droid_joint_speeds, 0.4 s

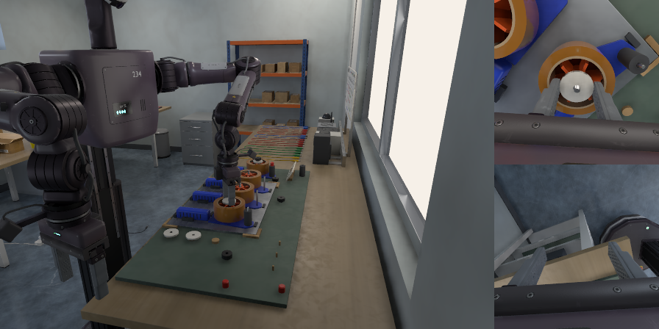R joints 117 73 -125 99 -80 6 24, 441 -424 178, 0 0 -100, -100 0 0, 84. L joints 95 39 -116 117 -67 -7 36, 382 145 90, 0 0 -100, 77 -64 0, 44. Torso joints 792. Base. Camera 920 -697 551, -46 83 -32, 88 48 -1

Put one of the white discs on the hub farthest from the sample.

[0.00, 0.00, 0.00, 0.00, 0.00, 0.00, 0.00, 0.23, -0.02, -0.01, -0.01, -0.01, 0.01, -0.01, -0.02, 0.71, 0.000, 0.000, 0.000, 0.000]
